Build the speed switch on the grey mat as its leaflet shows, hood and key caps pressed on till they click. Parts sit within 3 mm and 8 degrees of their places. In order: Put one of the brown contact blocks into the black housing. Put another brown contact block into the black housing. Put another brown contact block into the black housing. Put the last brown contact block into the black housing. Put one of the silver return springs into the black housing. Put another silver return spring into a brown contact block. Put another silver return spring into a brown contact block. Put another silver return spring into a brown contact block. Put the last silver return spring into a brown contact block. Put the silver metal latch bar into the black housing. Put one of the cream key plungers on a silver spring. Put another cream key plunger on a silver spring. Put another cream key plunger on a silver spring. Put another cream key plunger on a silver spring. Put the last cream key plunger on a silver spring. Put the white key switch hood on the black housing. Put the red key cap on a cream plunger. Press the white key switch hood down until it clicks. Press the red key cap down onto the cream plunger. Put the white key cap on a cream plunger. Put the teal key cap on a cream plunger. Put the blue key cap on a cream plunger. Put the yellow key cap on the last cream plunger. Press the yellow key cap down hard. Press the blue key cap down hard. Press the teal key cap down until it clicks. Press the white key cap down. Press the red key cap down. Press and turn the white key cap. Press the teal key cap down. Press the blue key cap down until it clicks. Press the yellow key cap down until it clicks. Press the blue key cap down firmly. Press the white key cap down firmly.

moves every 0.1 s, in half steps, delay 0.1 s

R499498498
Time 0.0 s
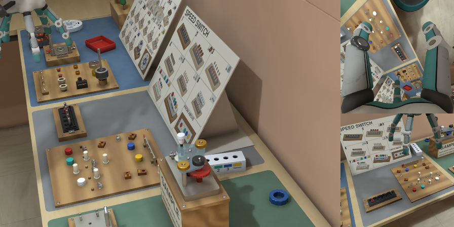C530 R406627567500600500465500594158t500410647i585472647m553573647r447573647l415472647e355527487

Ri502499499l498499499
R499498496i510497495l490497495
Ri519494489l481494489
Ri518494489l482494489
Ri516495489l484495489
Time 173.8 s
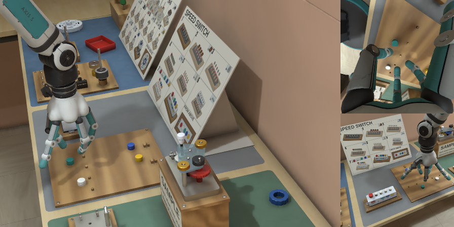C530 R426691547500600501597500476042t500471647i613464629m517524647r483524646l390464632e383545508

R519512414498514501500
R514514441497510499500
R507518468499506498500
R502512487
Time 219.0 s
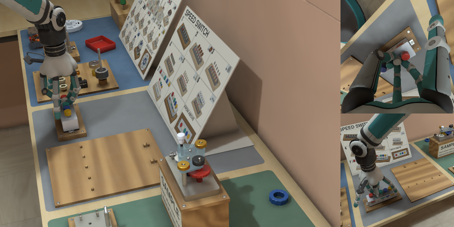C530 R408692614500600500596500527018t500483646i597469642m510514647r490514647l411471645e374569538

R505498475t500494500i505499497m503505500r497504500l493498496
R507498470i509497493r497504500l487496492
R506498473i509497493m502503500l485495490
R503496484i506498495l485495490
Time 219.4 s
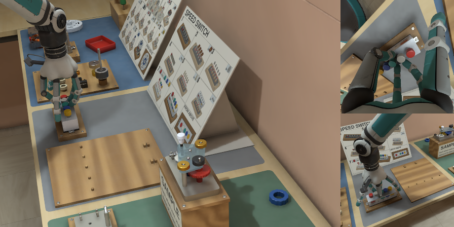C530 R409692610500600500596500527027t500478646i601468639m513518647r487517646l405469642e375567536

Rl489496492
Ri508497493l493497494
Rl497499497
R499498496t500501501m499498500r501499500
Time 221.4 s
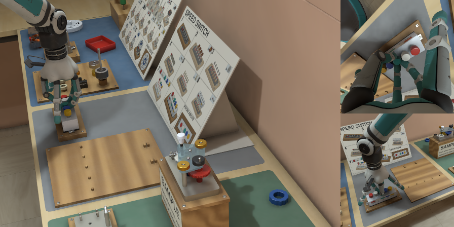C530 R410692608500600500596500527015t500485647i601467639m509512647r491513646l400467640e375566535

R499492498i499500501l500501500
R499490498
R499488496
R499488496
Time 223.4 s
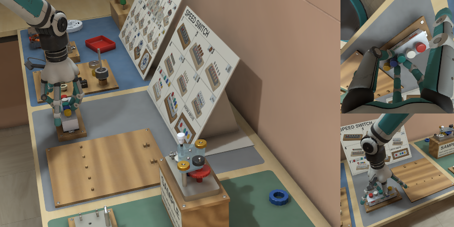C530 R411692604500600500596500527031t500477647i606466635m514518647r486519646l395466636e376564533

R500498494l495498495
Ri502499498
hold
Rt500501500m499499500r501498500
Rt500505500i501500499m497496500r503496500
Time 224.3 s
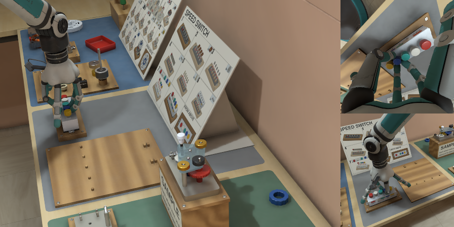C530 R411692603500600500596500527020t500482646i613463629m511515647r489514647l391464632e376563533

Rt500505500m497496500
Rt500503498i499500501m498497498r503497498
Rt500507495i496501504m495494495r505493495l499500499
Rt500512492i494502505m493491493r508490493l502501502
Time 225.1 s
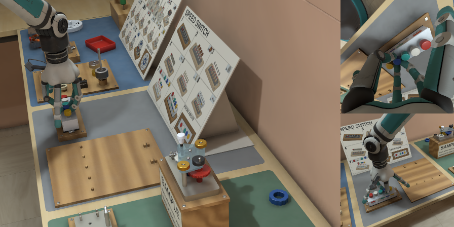C530 R411692603500600500596500527014t500485646i605466636m509512646r491512647l397467637e376563533

Ri494502504l503501502
hold
R499496498i497501502
R499492498i495502503m494491495l499499499
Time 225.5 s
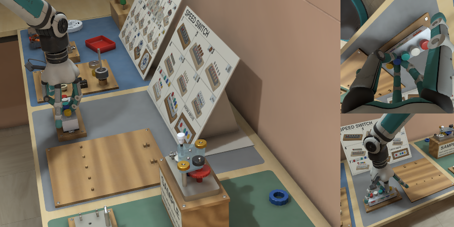C530 R411692603500600500596500527014t500485646i599468640m509512646r491512647l402468641e376563533

R499490498
R499488496
R499488496i497501501m494491494l497499498
R499490498
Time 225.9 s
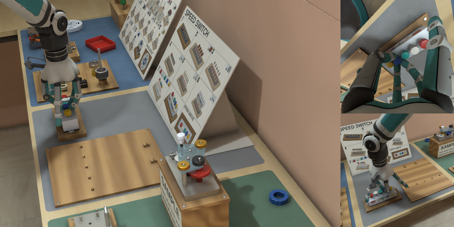C530 R411690602500600500596500527014t500485646i594469643m509512646r491512647l403468642e376562532

Ri497501501
Ri496501502
hold
hold
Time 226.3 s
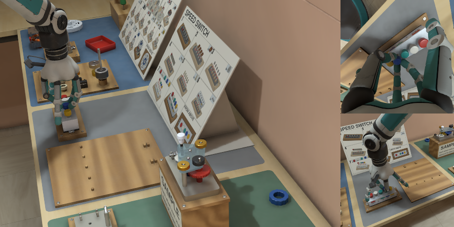C530 R411689603500600500596500527014t500485646i590471645m509512646r491512647l401468641e375562532

R499494496
R499490496
R499494498
R497502499
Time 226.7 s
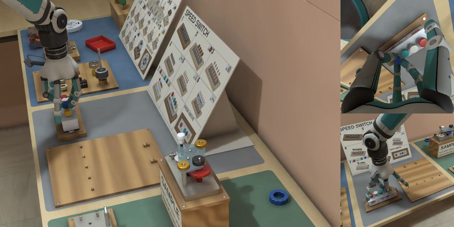C530 R411688602500600500596500527014t500485646i589471645m509512646r491512647l401468641e375561532

R497508499
R499510498
R499508498
R499504496
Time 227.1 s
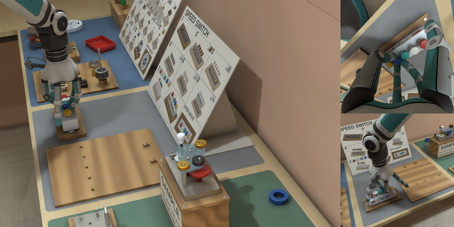C530 R411691603500600500596500527014t500485646i589471645m509512646r491512646l401468641e376562532

R499504496
hold
hold
hold
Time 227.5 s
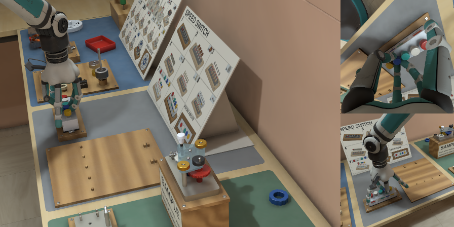C530 R411692603500600500596500527014t500484646i589471645m509512646r491512646l401468641e376563533

Rt500508496m496494497r504494497l499500500
Rt500502499m499499499r501498499
Rt500499500m500501500r500501500
hold
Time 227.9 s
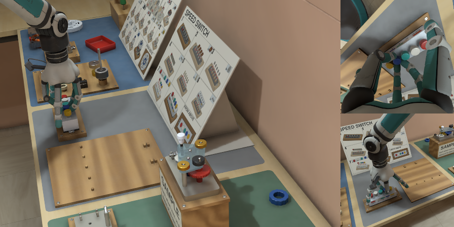C530 R411692603500600500596500527017t500483646i589471645m510513647r490513647l401468641e376563533

Rt500499499m501500499r500501499l501500501
Rm501501499r499501499
Rt500499500l501500501
Rt500499500
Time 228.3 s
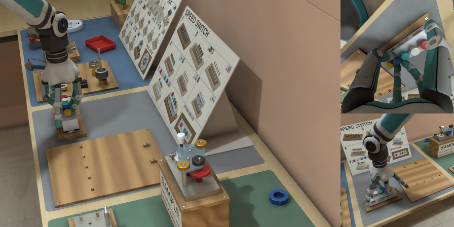C530 R411692603500600500596500527019t500482646i589471645m511514646r490514646l401468641e376563533

hold
Ri512496493m500501501r499501501l493498495
R499494498t500500501i513496492l491497493
R499484498i513496492m501501501l493498495
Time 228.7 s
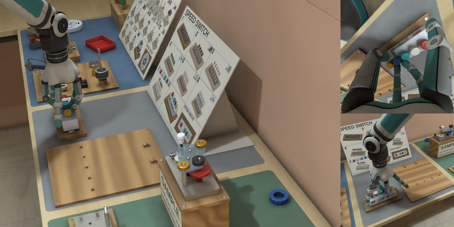C530 R411691603500600500596500527021t500481646i594469643m511515646r489515646l399467639e376563533

R497478497i512496491l491497492
R494476496t500499500i510497493l493498494
R495480497i508497494
Ri505498495l496499496
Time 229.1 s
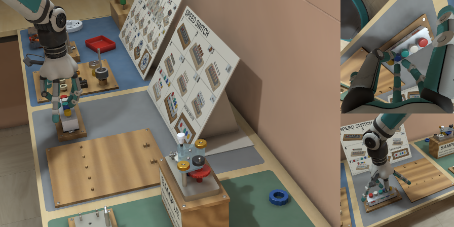C530 R411687602500600500596500527022t500480647i610464632m512515647r489515647l390464632e375560531

R499496498
Ri501500499
hold
Rt500503500m498498500r502498500
R497496497t500505500m497496500r503495500
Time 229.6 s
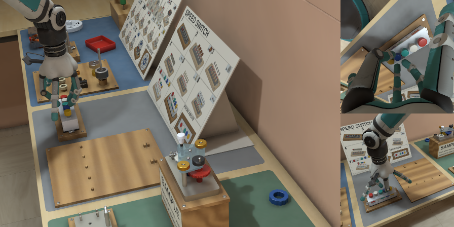C530 R411687602500600500596500527023t500480647i610464632m512515647r489515647l387463629e375560531

R495498497t500505500m497496500r504495500
R495498497t500505500m497496500r504495500
R495498497t500505500m497496500r504495499
Rt500505500m497495500r504495499
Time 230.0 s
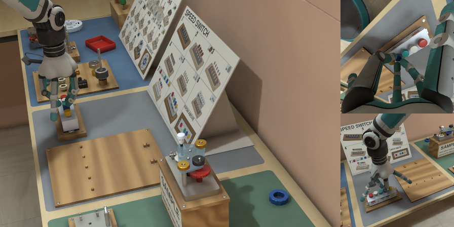C530 R410687602500600500596500527011t500486647i611464631m508511647r493510647l387463629e375560531

R499498496t500505500m496495500r504494501
R499500496t500505500m495495501r504494502
R499502496t500505500m494494501r504495501
R499506498t500505497m494494496r507493496l501500501
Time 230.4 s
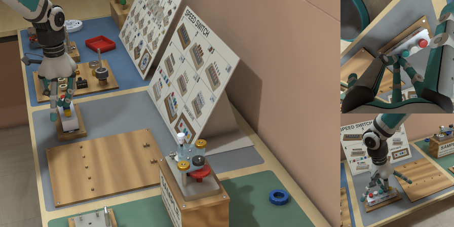C530 R410687602500600500596500527001t500492647i611464631m507507650r494506651l387463629e374560531

R499510498t500515490i499500500m488486489r513485490l503501503
R497516497t500515490i494502505m488486490l506502505
R496522495t500508496i491503507m492493496r509493495l506502505
R494524496t500503498i493502505m495497498r506497497l506502505
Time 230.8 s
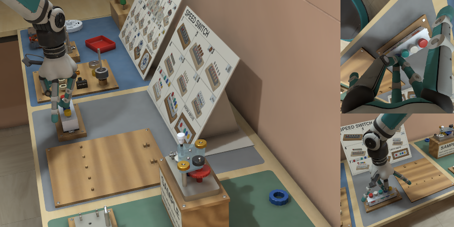C530 R410688602501600501596499527000t500494646i605466636m506504649r494503650l391465632e375560531

R494528496t500503498i499500500l506502505
Ri505498496m496498498l506502504
Ri508498494r505499498l506502504
Rt500505497i508498494m497499498l503501502
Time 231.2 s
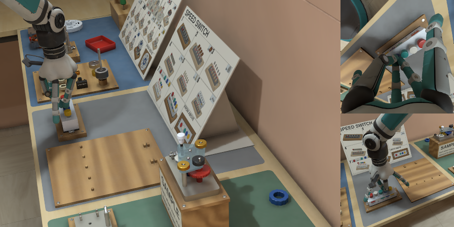C530 R410688603501600501596498527000t500491647i598468641m505502649r494501649l398467638e375561532

Ri507498495l500500501
R495522491t500504497l499500499
R496510493i505498496m497499499r504500499
R496498493l499500499
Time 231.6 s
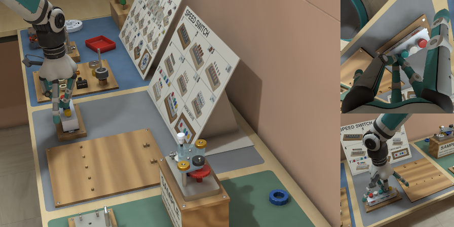C530 R410688603501600501596499527000t500491647i604466637m506503648r494501649l400467639e375561532

R496492489t500504498m497498499
R500490481t500503498m497498498l499500500
R505490471
R507496468r504500499
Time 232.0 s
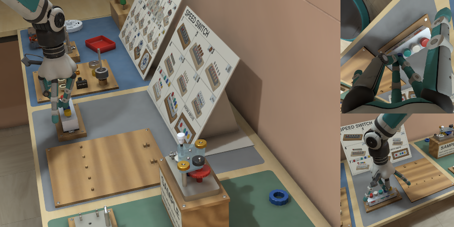C530 R410687600500600500596500527000t500491646i605466636m507503649r494502649l398467638e374559530

R503506478
R501512489t500503498
R500514494
R499520496t500503498
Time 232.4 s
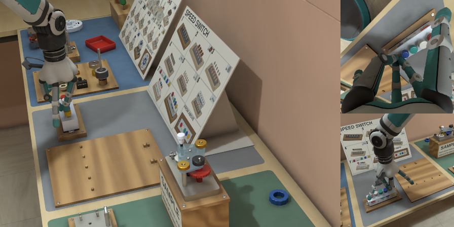C530 R412688597500600501596500527000t500491646i605466636m507502648r494501649l398467638e375557528

R497524497t500503498
R496526495r503502500
Rt500503498r503503499
Rr502504499
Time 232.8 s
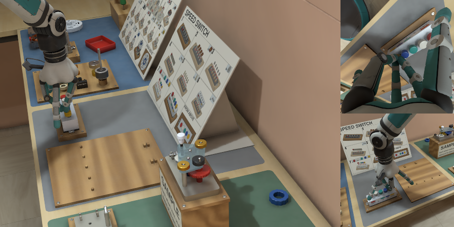C530 R412688597501600501596499527000t500489647i605466636m507501648r495499648l398467638e376558529

Rt500503498m497500499
hold
Rm498499499
R496514493t500498500i503499497m501502501r500506502l498499498
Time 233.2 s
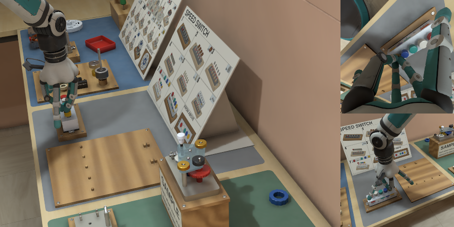C530 R412688597501600501596499527000t500490645i605466636m507501648r493501647l398467638e376558529

R496500493t500489501i504499497m506510501r494514503l493497495
R498494494t500482501i507498493m510515500r490519500l490496492
R501488497m512518501r488522501l491497492
R504486499t500492500i507498494m507513499r492515499
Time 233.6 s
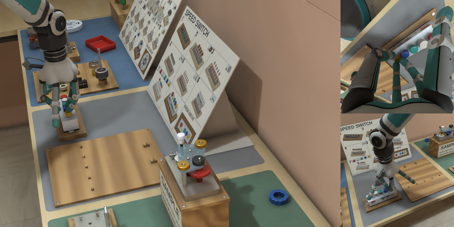C530 R412688597500600500596500527022t500477646i607465634m512511647r488513648l391464632e375558529

R504490499t500499500i507498493m502506499r498506499
Ri506498495m499501499r501500499l496499496
R501500497t500502500l496499496
R499502498i502499498m498499500r501498500
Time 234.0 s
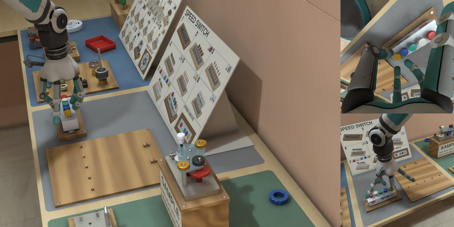C530 R413686597500600500596500527037t500473646i612464630m516520647r484522647l390464632e376557528

R499506498t500502500r501498500
R499512498
R499518498m499500500r501499500
R499518498
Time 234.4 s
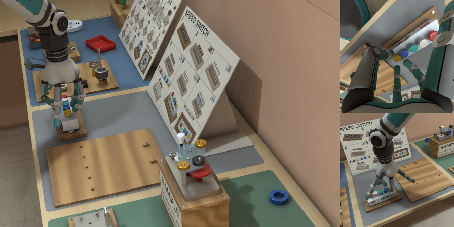C530 R413689597500600500596500527033t500475646i613463629m515519647r485520647l390464632e376558529

R499514496t500501500r501499500
R499506496
hold
hold
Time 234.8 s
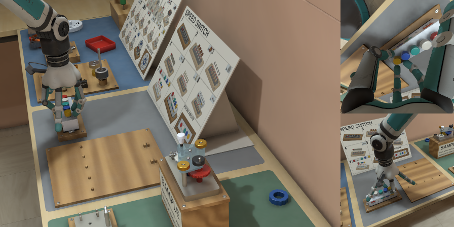C530 R413692597500600500596500527031t500476646i613463629m514519647r486519647l390464632e377560530

Rt500502500m498498500r502497500l497499497
Rt500504500m497496500r503496500
Rt500504500m496496500r503495500
Rt500504500m496495499r504495499
Rt500504500m496495499r504495499
Rt500504500m497495500r504496500
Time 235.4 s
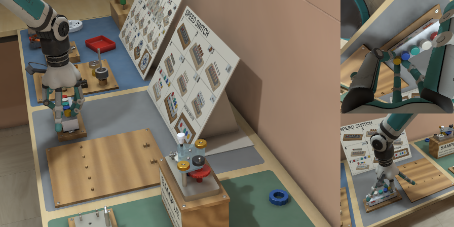C530 R413692597500600500596500527019t500481646i613463629m510514647r490514647l391465632e377560530

Rt500505500m499498500r501500500
Rt500504498i499500501m498497498r502497498
Rt500508495i496501503m495494495r505493495l500500499
Rt500512492i493502506m493490492r507489492l503501503
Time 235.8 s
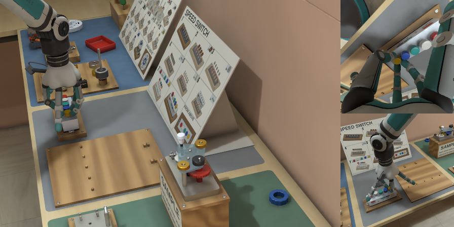C530 R413692597500600500596500527017t500484647i613463629m510513647r491513647l391465632e377560530

Rt500511493m493491493r507490493l505502504
Ri494502505r507491494l505502504
Ri494502505m494492495l505501503
Ri494502505l506502504
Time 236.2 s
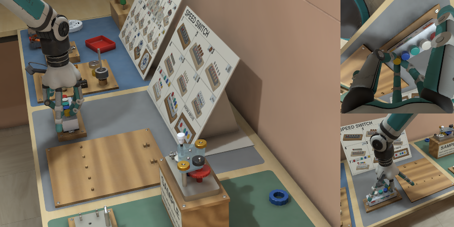C530 R413692597500600500596500527014t500484646i606465635m508512646r491512646l396466637e377560530

Ri494502504l506502504
Ri495502503l506502504
R497496499
R497492499i496502503l503501502
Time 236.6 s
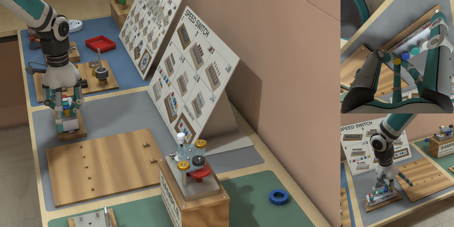C530 R413692597500600500596500527014t500484646i599468641m509512646r491512646l403469641e377560530

R499488498i495502503
R499488498
R499490498i499500500
Ri499500500
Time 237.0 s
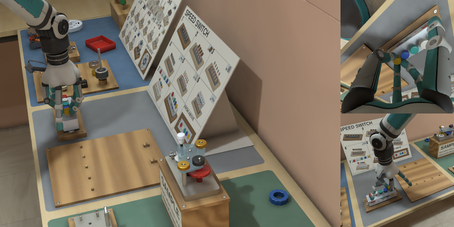C530 R413690597500600500596500527015t500484646i594470644m509512646r491512646l406469643e376559530

Ri498500501
hold
Ri497501501
Rt500507497i499501500m496495497r504495497
R499500498t500501499i501500499m499499499r501499499
R499506496t500499500m500501500r500501500
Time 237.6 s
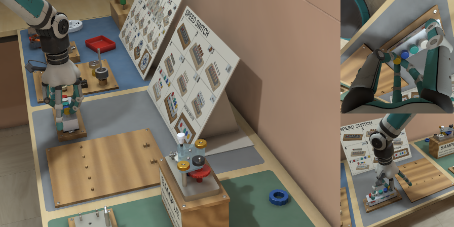C530 R413690597500600500596500527015t500483646i590471645m509512646r491512646l406469643e376559529

R497506497m501501500r500501500
R497506497t500499500r499501500
R499502498m501501500
R498498501t500496500m502503500r497503500
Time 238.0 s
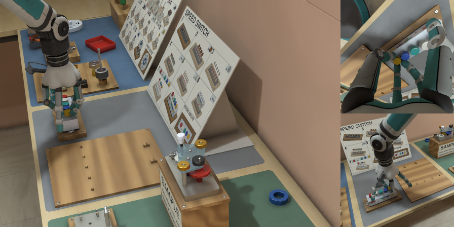C530 R413692597500600500596500527019t500482646i592470644m510514646r490514647l406469643e377560530

R495498512t500495500i509497495m503505500r496505500l492497494
R492498521i512496493m503504500l490497493
R490498522i513496492l489496492
R491498518i512496491l488496491
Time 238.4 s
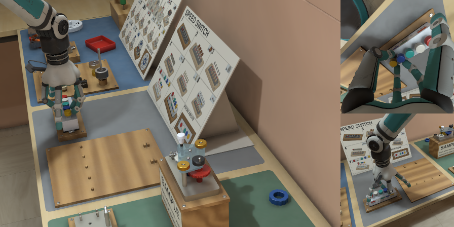C530 R412692601500600500596500527029t500477646i601467639m513518646r486518647l399467638e376562531

R497498509i509497492r500501500
Ri506498494l494498495
R499498496i504499497l497499497
hold
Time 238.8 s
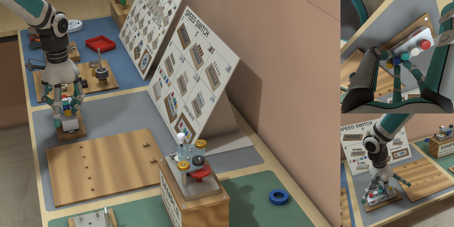C530 R411692603500600500596500527030t500477646i611464630m513519646r486519647l388464630e376563533

Rt500502500m499498500r502498500
Rt500504500m498496500r503496500
Rt500504500
Rt500504500m497496500r503496500
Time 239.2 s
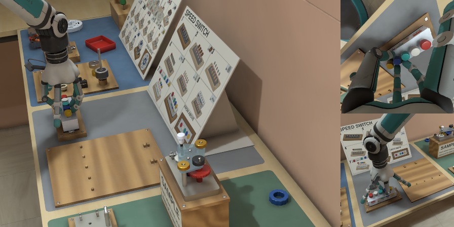C530 R411692603500600500596500527025t500479646i613464629m512516647r488517647l390464632e376563533

Rt500504500m497496500r503496500
Rt500504500m497496500r503496500
Rt500504500m497496500r503495500
Rt500503498m498497498r502497498
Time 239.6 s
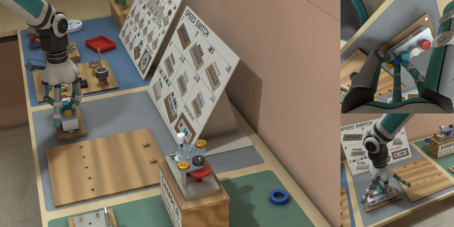C530 R411692603500600500596500527017t500483647i613464629m510513647r490513648l390464632e376563533

Rt500507495i497501502m495494495r505494495l501500500
Rt500512492i494502505m493491492r507490492l504501503
Ri494502505m493491494l506502505
Ri494502505r506491494l504502504
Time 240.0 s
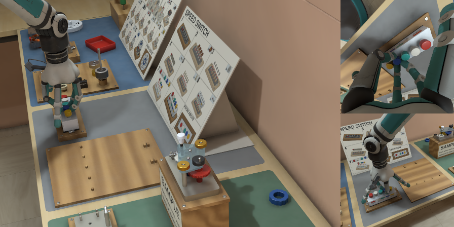C530 R411692603500600500596500527014t500484646i609465633m509512646r491512646l395466636e376563533

Ri494502505m494492495l503501502
Ri494502504
Ri494502504l502501502
R499496498t500511494i493502504l504501503
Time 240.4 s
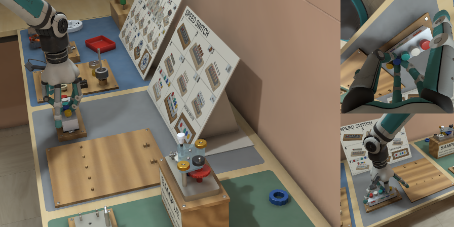C530 R411692603500600500596500527014t500484646i601467638m509512646r491512646l399467639e376563533

R499494498i493502504
R499492498i493502504l501500501
R499490496i493502504r507492494l499500499
R499488496
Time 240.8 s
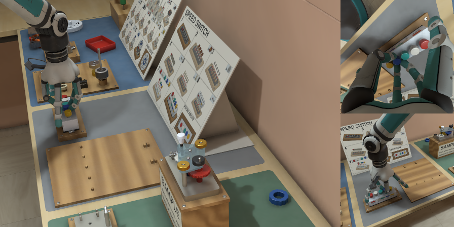C530 R411691603500600500596500527014t500484646i594470643m509512646r491512646l402468641e376563532

R499488498
hold
hold
R499498498t500510494m495493495r505493495
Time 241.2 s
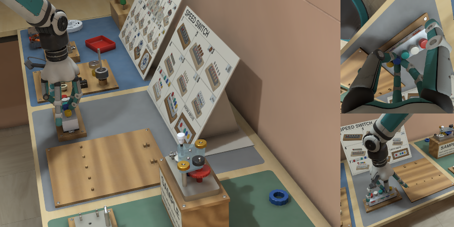C530 R411690603500600500596500527015t500484646i590471645m509512646r491512646l405469643e376562532

R499504498t500504498m498497498r502497498l498499499
R499504498t500499500m500501500r500501500l499500500
R497506497
Rt500499500m500501500r500501500
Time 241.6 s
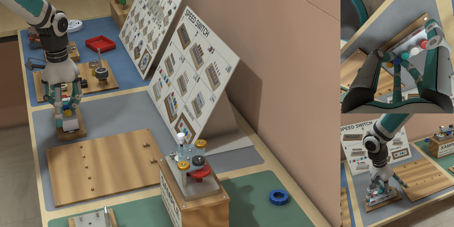C530 R411691603500600500596500527017t500483646i590471645m510513646r490513646l405469643e376562532

Rt500499500m501501500r500501500
R499494498t500497500i504499498m502503500r498503500l496498497
R499490498t500494500i509497495m504506500r496506500l492497495
R499482498t500491500i513496492m506508500r494508500l488496491
